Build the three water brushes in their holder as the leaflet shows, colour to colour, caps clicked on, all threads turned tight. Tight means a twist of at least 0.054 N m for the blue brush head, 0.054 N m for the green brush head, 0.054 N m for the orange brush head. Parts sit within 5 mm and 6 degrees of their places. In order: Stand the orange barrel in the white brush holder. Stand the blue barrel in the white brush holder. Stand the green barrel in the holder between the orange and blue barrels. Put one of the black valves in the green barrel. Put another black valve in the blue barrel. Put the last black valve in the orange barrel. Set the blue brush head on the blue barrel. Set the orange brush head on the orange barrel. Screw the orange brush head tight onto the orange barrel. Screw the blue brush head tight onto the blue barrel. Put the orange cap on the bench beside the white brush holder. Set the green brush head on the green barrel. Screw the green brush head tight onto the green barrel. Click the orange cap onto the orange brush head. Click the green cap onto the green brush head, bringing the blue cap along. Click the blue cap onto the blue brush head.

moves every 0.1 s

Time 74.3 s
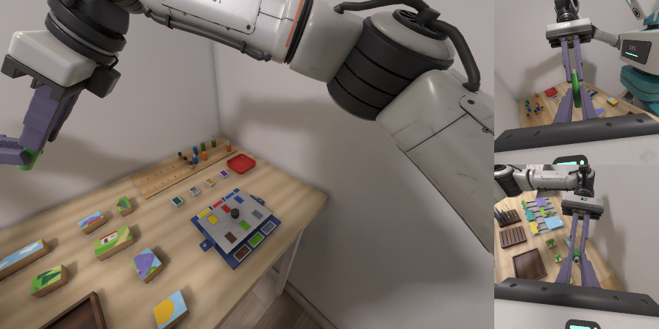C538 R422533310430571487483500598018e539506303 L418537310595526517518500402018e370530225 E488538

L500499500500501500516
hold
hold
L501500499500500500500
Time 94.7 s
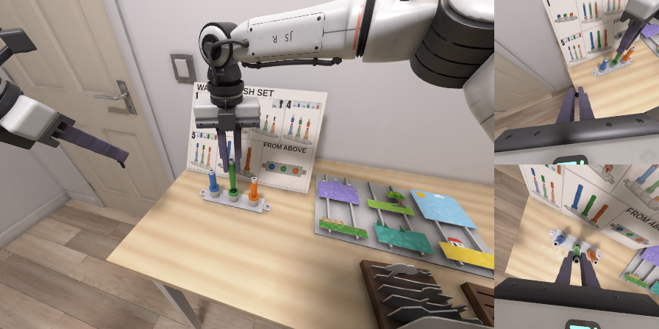C538 R494572340501600501600499503018e559497302 L434555332529582549586500448010e379502232 E488538

R500506500
hold
hold
hold
R500502500
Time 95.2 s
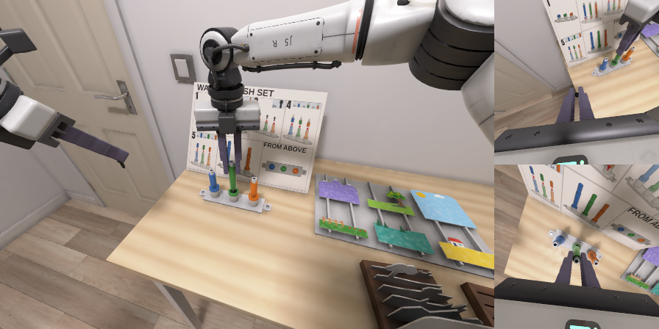C538 R494573340500600501600500503018e559497303 L434555332529582549586500448010e379502232 E488538

R500505500
R500510500
R500514500
R500516500
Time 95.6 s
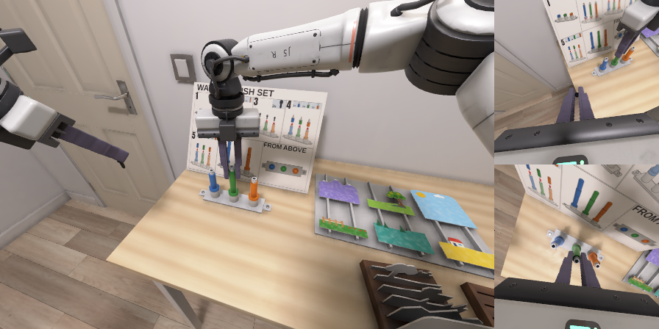C538 R494578340501600500600499503018e559499303 L434555332529582549586500448010e379502232 E488538

R500516500
R500514500e499502501
R500511500
R500506500
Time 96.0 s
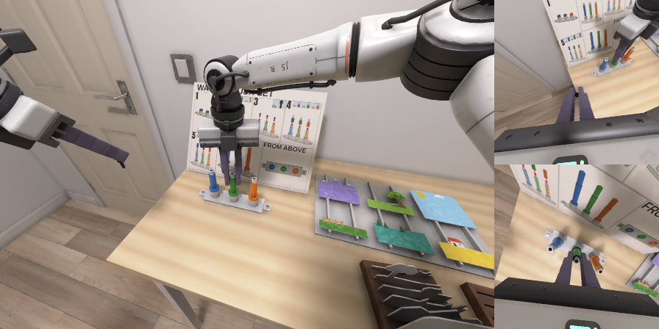C538 R494583340501600500600499503018e559501304 L434555332529582549586500448010e379502232 E488538

hold
R500501500
hold
hold
R500501500500500500518
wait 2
